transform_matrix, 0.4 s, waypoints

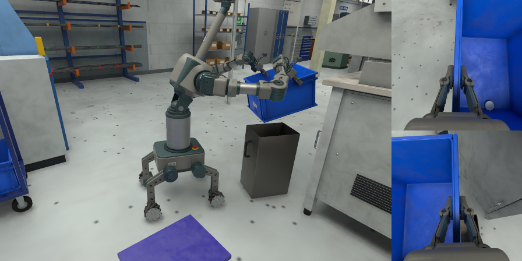R 782 -141 830, 79 -3 -61, -10 -99 -9, 12. L 730 156 829, 80 -4 -60, -11 -99 -8, 12. Base. Camera -321 -1386 1135, 28 87 -40, 95 -30 2
right matrix: 0.599 -0.103 0.794 0.782 -0.130 -0.991 -0.031 -0.141 0.790 -0.085 -0.607 0.830; gripper: 0.012
left matrix: 0.596 -0.107 0.796 0.730 -0.128 -0.991 -0.037 0.156 0.793 -0.080 -0.605 0.829; gripper: 0.012
base: 0.000 0.000 0.000

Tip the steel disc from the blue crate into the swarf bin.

right matrix: 0.599 -0.102 0.794 0.779 -0.124 -0.992 -0.033 -0.141 0.791 -0.078 -0.607 0.833; gripper: 0.001
left matrix: 0.593 -0.108 0.798 0.728 -0.124 -0.991 -0.041 0.155 0.795 -0.075 -0.601 0.832; gripper: 0.001
base: 0.047 -0.006 0.056
